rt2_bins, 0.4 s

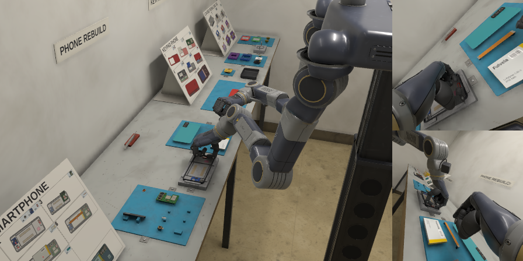R 411 -242 91, 33 63 -70, 33 62 71, 0, tips 21 44 80, 17 48 125, 6 43 74, -10 41 66, -22 39 60. L 429 -81 19, 2 3 -100, -100 3 -2, 8, tips 18 -30 106, 18 -63 108, 7 -44 74, -10 -40 66, -21 -39 60. Base. Camera 120 1131 849, 24 -84 -49, -96 -28 2

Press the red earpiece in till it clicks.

0 128 128 128 128 128 128 255 128 128 128 128 128 128 128 128 128 128 128 128 128 128 128 128 128 139 128 128 128 234 128 128 128 128 128 128 128 128 128 128 128 128 128 128 128 128 128 128
